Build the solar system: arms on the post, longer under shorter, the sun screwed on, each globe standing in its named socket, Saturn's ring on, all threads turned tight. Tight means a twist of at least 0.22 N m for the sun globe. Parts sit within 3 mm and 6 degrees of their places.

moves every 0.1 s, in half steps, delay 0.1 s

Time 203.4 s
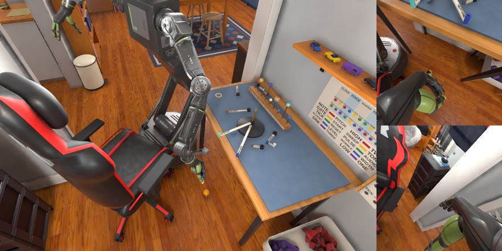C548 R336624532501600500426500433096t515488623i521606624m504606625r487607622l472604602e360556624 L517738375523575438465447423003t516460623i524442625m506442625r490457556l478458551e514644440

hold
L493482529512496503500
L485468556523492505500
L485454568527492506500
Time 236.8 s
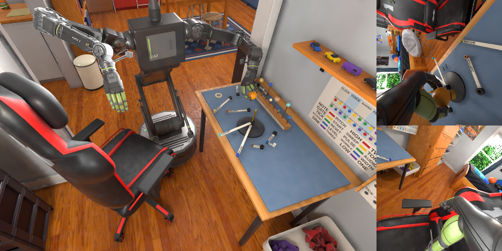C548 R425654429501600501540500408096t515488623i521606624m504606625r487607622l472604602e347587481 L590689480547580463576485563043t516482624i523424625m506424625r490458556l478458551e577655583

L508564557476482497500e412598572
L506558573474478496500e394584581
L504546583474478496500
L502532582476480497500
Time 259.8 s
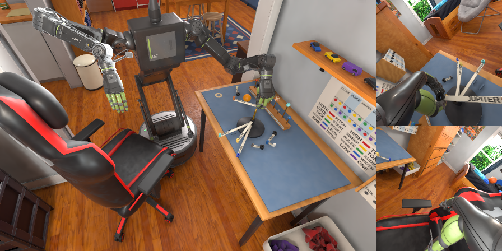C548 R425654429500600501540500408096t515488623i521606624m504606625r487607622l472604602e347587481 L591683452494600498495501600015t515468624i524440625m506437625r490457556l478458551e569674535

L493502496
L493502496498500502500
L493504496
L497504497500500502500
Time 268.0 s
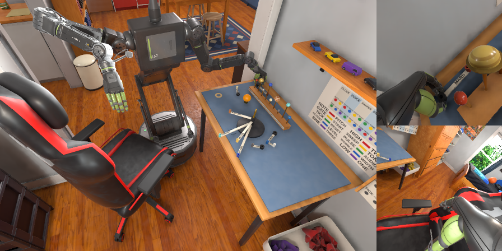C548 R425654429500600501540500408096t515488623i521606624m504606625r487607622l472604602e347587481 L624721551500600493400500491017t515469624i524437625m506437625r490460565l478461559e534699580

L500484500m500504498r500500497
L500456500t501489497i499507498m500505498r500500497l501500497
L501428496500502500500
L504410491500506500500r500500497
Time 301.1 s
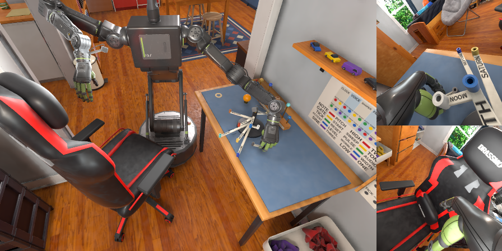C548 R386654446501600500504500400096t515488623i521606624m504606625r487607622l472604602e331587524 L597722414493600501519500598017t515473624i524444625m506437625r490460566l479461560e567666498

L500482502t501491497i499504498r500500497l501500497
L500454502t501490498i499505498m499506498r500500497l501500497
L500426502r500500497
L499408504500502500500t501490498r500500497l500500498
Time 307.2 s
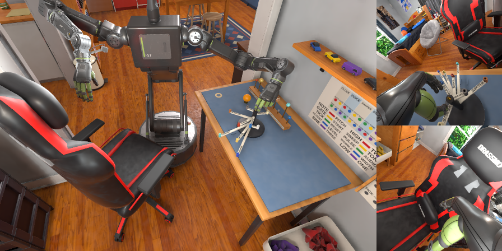C548 R386654447501600500504500400096t515488623i521606624m504606625r487607622l472604602e331587524 L595680447490599502557504582038t515480624i524427625m506427625r490459563l478460556e581658523

L517490516500482498500i500490500r500500502
L506500544499474496500r500500502
L499506569499468496500l501500501
L495512585499466496500r500501501
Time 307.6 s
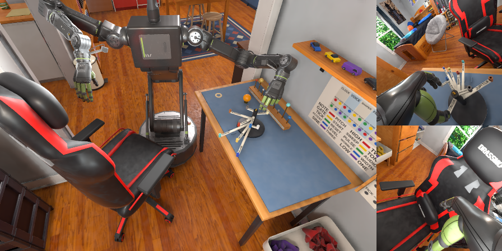C548 R386654446501600500504500400096t515488623i521606624m504606625r487607622l472604602e331587524 L598679453491600500543504590064t515493624i524414625m506414625r490459565l478460558e580662533

L492516590501464496500r500501501
L490520592503464497500l500501501
L489524594503464497500
L487526595503464497500
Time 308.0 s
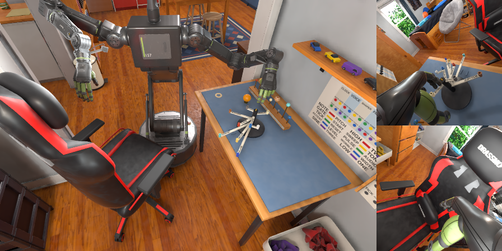C548 R386654447501600500504500400096t515488623i521606624m504606625r487607622l472604602e331587524 L597683473495600498517503598064t515493624i524414625m506414625r490460566l479461559e570677550

L485528595503466497500
L485530595503466497500
L486534591505464497500
L485538583504466499500
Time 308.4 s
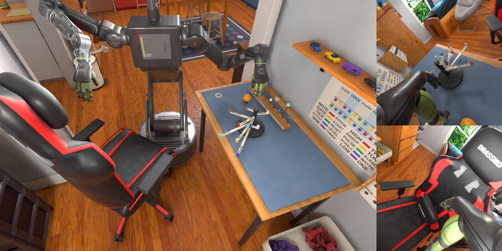C548 R386654447501600500504500400096t515488623i521606624m504606625r487607622l472604602e331587524 L595689494498600498490502599064t515493624i524414625m506414625r490460566l479461560e554687564

L488538561502472498500
L494538538502478498500
L496544518
L499548504502496500500
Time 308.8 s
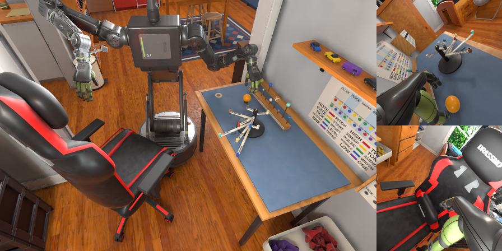C548 R386654447501600500504500400096t515488623i521606624m504606625r487607622l472604602e331587524 L593698507500600499470501595064t515493624i524414625m506414625r490460566l479461560e541692570

L500532498
L499510496
hold
hold
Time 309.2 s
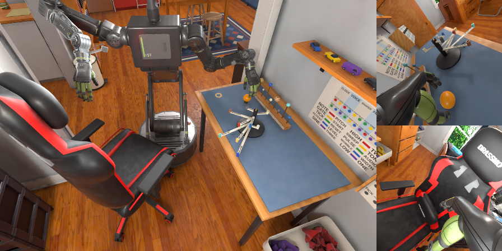C548 R386654447501600500504500400096t515488623i521606624m504606625r487607622l472604602e331587524 L593703507500600500469500595064t515493624i524414625m506414625r490460566l479461560e539693570

hold
hold
L501500496
L503500497
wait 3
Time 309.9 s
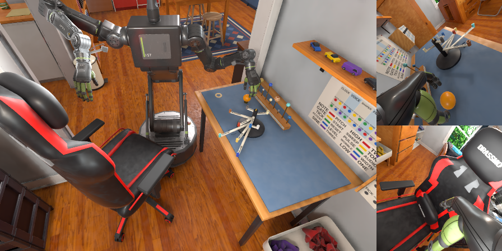C548 R386654447501600500504500400096t515488623i521606624m504606625r487607622l472604602e331587524 L593703507500600500469500595064t515493624i524414625m506414625r490460566l479461560e539693570

L500522498t500495500i500503500m500501500
L500544498t501488500i500506500m500505499r500500498l500499498
L500548498t500495500i500503500m500502500r500500499l500499500
L500542498t501488499i500506500m500506499r500499498l501499498
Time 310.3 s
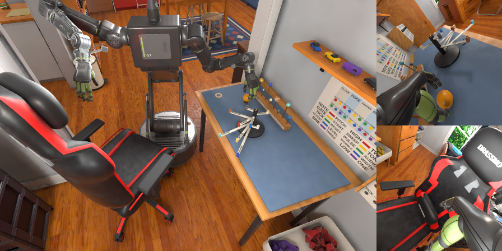C548 R386654447501600500504500400096t515488623i521606624m504606625r487607622l472604602e331587524 L593711507500600500469500595052t515485624i524419625m506417625r490460565l478461559e535694570

L500526498t500504500i500499500m500500501r500500501l501500501
hold
Lt499508501
Lt499496500i500505500m500505500
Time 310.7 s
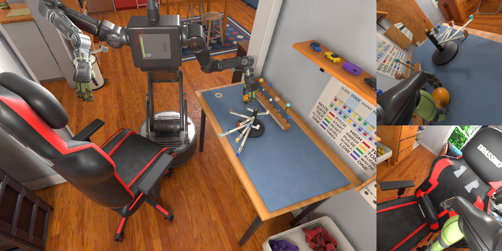C548 R386654447501600500504500400096t515488623i521606624m504606625r487607622l472604602e331587524 L593714507500600500469500595056t515488624i524418625m506418626r490460566l479461559e534695570

Lt500495500i500505500
Li500505501m500505500
Lt500496500i500505500m500505500
Lt500501500m501500500
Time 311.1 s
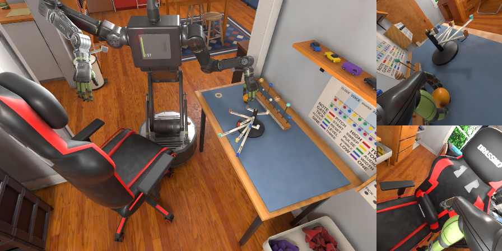C548 R386654447501600500504500400096t515488623i521606624m504606625r487607622l472604602e331587524 L593714507500600500469500595047t515484624i524423626m506422626r490460566l479461559e534695570

Lt500499500i500501500m500501500
Lt501491499i500503500m500504499r500500499l500500499
Lt501482497i499507499m500509498r500500497l500500497
L498494498t502477496i499510498m500511497
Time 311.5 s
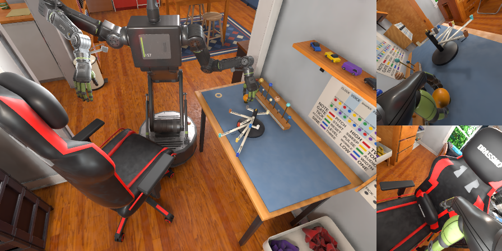C548 R386654447501600500504500400096t515488623i521606624m504606625r487607622l472604602e331587524 L593714507500600500469500595045t515483624i524424626m506423626r490460565l479461558e534695570

L498470498t501479496i499510498r500500497
L501440494500502500500t501478496i499512498m500512497r500500497l501499498
L500422480500506500500l501499498
L500414463500510500500r500500497l501499498e567478476
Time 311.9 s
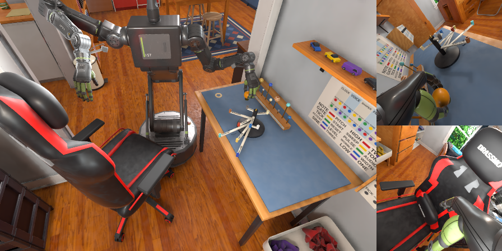C548 R386654447501600500504500400096t515488623i521606624m504606625r487607622l472604602e331587524 L593703505500600500471500596043t515483624i524425625m506424625r490460561l479460555e540692569

L500414445500514500500t502478495r500500497l500500498e578474462
L501418433500514500500
L502426427500514500500r500499497l500500498e586452466
L502428420500516500500e587436470
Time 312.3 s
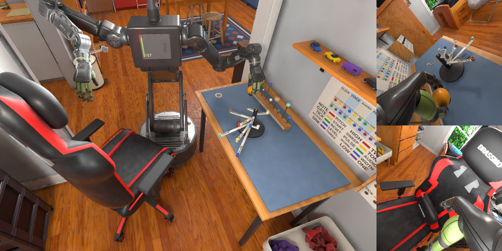C548 R386654447501600500504500400096t515488623i521606624m504606625r487607622l472604602e331587524 L594685491500600500482500598043t515483624i524425625m506424625r490460558l479460553e558684561

L500436418500516500500e577436460
L501440414500516500500r499499499l500499499
L502444410498516500500
L500448408498516500500
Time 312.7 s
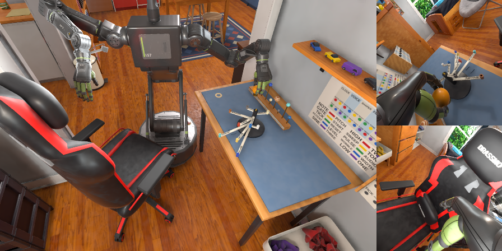C548 R386654447501600500504500400096t515488623i521606624m504606625r487607622l472604602e331587524 L594672472500600500494500600043t515483624i524425625m506424625r490459557l478459552e574670550

L500458408498518500500i498511498r500498499l500499499
L500472410498518500500
L500494426498516500500e523456460
L501516449498512500500
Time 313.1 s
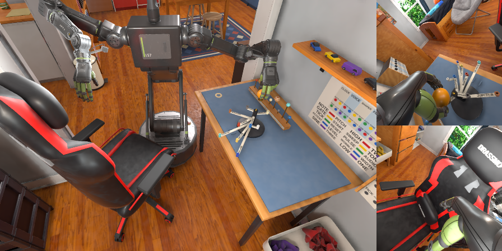C548 R386654447501600500504500400096t515488623i521606624m504606625r487607622l472604602e331587524 L594667454500600501507499600043t515483624i524425625m506424625r490457556l478458551e583656539

L500536473498508502500
L498544489
L498530498
L498510500
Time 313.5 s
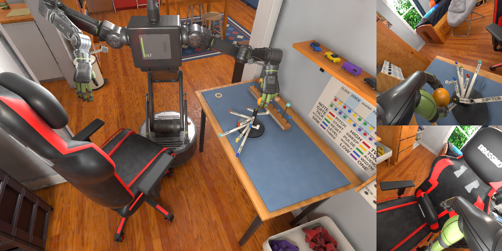C548 R386654447501600500504500400096t515488623i521606624m504606625r487607622l472604602e331587524 L594675450499600500511500599043t515483624i524425625m506424625r490457556l478458551e582658538

hold
hold
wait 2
L498496502
hold
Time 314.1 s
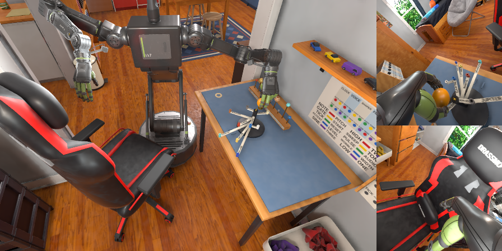C548 R386654447501600500504500400096t515488623i521606624m504606625r487607622l472604602e331587524 L594675450499600500511500599043t515483624i524425625m506424625r490457556l478458551e582658538

L498498502
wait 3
L496498501
L491498502500500498500
L489498502
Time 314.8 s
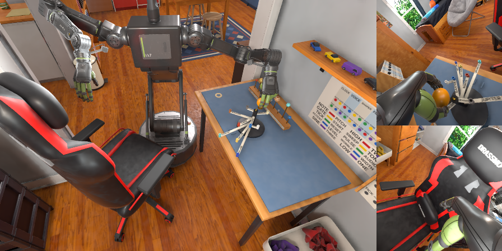C548 R386654447501600500504500400096t515488623i521606624m504606625r487607622l472604602e331587524 L593675450500600500511500599043t515483624i524425625m506424625r490457556l478458551e582659539

L489498502
L489500504
L489500504
L489500504498500498500
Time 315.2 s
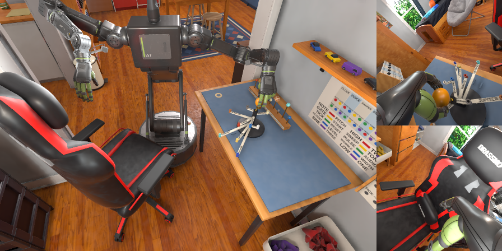C548 R386654447501600500504500400096t515488623i521606624m504606625r487607622l472604602e331587524 L591675451500600500511500599043t515483624i524425625m506424625r490457556l478458551e581660539

L489500504
L491502502
L494504501
L496508499
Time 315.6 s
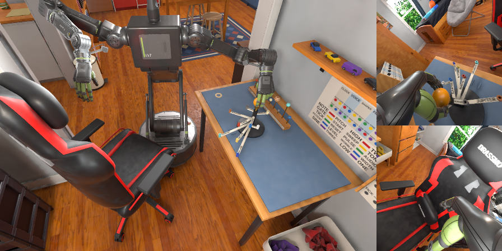C548 R386654447501600500504500400096t515488623i521606624m504606625r487607622l472604602e331587524 L589676452501600499511501599043t515483624i524425625m506424625r490457556l478458551e580662540

L498508500
L500508500
L500508500
L498498500
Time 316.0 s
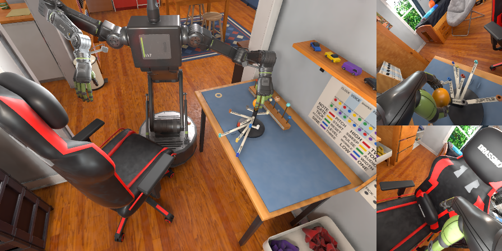C548 R386654447501600500504500400096t515488623i521606624m504606625r487607622l472604602e331587524 L589678452501600499511501599043t515483624i524425625m506424625r490457556l478458551e580663541

hold
hold
hold
hold
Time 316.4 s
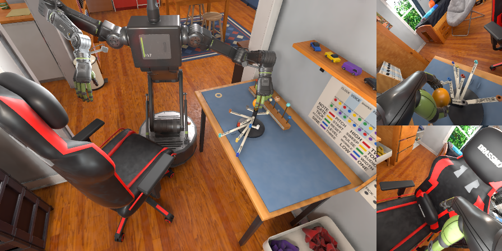C548 R386654447501600500504500400096t515488623i521606624m504606625r487607622l472604602e331587524 L589677452501600499511500599043t515483624i524425625m506424625r490457556l478458551e580662541

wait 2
L502498498
L503498497
L503502497
L500504498
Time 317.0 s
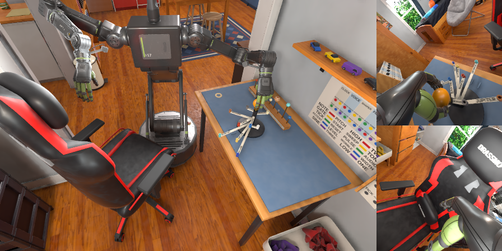C548 R386654447501600500504500400096t515488623i521606624m504606625r487607622l472604602e331587524 L590678451501600499511500599043t515483624i524425625m506424625r490457556l478458551e580662540

L498506500
L498508500
L498508500
L500506500
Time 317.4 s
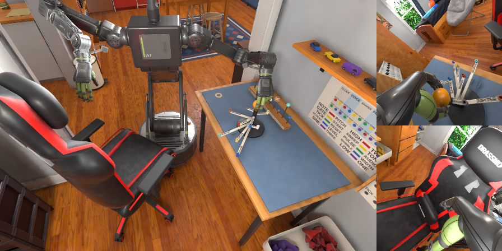C548 R386654447501600500504500400096t515488623i521606624m504606625r487607622l472604602e331587524 L590679451501600499511501599043t515483624i524425625m506424626r490457556l478458551e580663540

L498498500
hold
hold
hold
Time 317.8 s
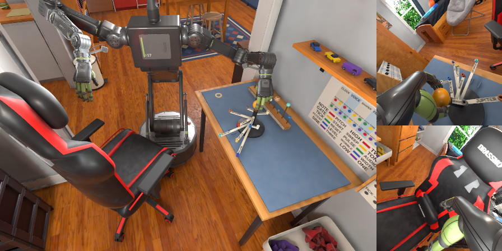C548 R386654447501600500504500400096t515488623i521606624m504606625r487607622l472604602e331587524 L590679451501600500511500599043t515482624i524425625m506424626r490457556l478458551e580663540

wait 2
L500498500500504500500
L500498500500516500500
L498498500500528500500
L498498500498532500500
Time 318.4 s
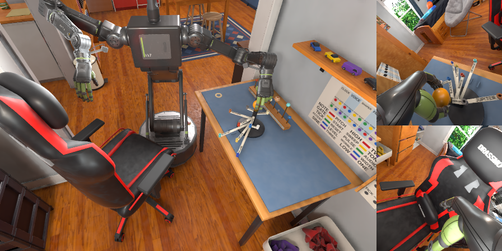C548 R386654447501600500504500400096t515488623i521606624m504606625r487607622l472604602e331587524 L590679451501600500519500598043t515482624i524425625m506424626r490457556l478458551e580661539

L498498500498534500500
L498498500500534500500
L498498500500534500500
L498498500500534500500
